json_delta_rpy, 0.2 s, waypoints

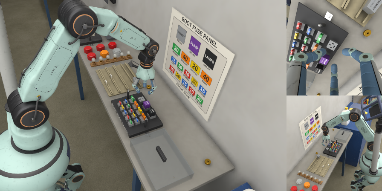R 494 63 987, 1 0 -100, 100 -2 1, 47, tips 0 -32 147, 27 16 147, -27 16 146. Base. Camera 61 -675 1753, 37 63 -69, 89 -44 7

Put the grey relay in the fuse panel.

{"arm": {"position": {"x": 12.5, "y": 56.7, "z": -1.0}, "rotation": {"roll": 0.1, "pitch": -0.1, "yaw": 0.5}, "thumb": {"thumb_x": 0.0, "thumb_y": 0.3, "thumb_z": 0.4}, "index": {"index_x": 0.2, "index_y": 0.2, "index_z": 0.0}, "middle": {"middle_x": -0.3, "middle_y": 0.3, "middle_z": 0.1}}, "base": {"forward": 0.1, "left": 0.0, "turn_left": 0.0}}
